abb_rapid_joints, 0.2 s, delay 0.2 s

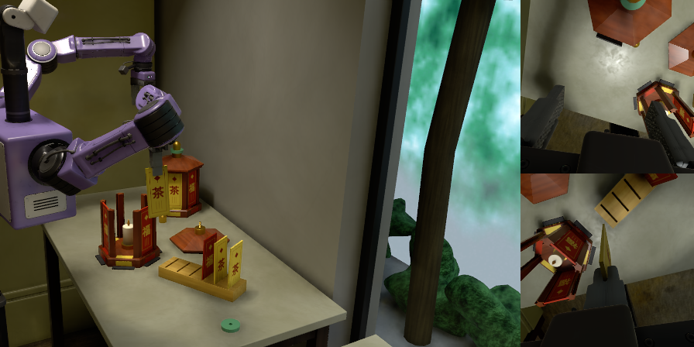R joints 141 50 61 126 -29 -102 112, 377 -166 339, 4 -4 -100, -24 -97 3, 2. L joints 140 26 40 65 -5 -113 57, 580 260 437, 0 0 -100, 0 -100 0, 94. Torso joints 803. Base. Camera -452 -1529 885, 64 70 -32, 75 -66 5
T_ROB_R: MoveAbsJ [141.1,50.5,61.4,126.3,-28.7,-102.1,111.5], vmax, fine, tool0;
T_ROB_R: g_MoveTo 2.5;
T_ROB_L: MoveAbsJ [140.0,25.7,39.9,64.8,-4.6,-113.0,56.9], vmax, fine, tool0;
T_ROB_L: g_MoveTo 94.0;
Set_torso [802.6];
Set_base [0.0,0.0,0.0];

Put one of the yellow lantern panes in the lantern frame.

T_ROB_R: MoveAbsJ [148.8,32.5,65.4,126.4,-20.0,-91.6,138.2], vmax, fine, tool0;
T_ROB_R: g_MoveTo 0.5;
T_ROB_L: MoveAbsJ [140.0,25.7,39.9,64.9,-4.7,-112.9,56.9], vmax, fine, tool0;
